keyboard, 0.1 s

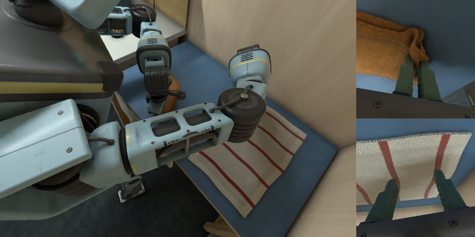R 360 521 409, 44 84 -32, 57 1 82, 52. L -43 571 381, 1 100 9, -26 9 -96, 8. Base. Camera 1426, 5 85 53, 100 -6 0

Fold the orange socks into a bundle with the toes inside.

L> d1 x3
